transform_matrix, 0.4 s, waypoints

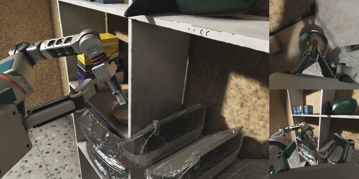R 341 107 368, 5 100 -7, 97 -4 22, 144. L 360 579 89, 46 1 -89, 2 -100 0, 14. Camera 536 -194 539, -14 88 -45, 99 17 2
right matrix: -0.216 0.975 0.055 0.341 0.080 -0.038 0.996 0.107 0.973 0.220 -0.069 0.368; gripper: 0.144
left matrix: 0.888 0.019 0.459 0.360 0.018 -1.000 0.007 0.579 0.459 0.002 -0.888 0.089; gripper: 0.014

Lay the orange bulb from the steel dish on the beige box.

left matrix: 0.760 0.511 0.402 0.343 0.449 -0.860 0.244 0.672 0.471 -0.005 -0.882 0.093; gripper: 0.011
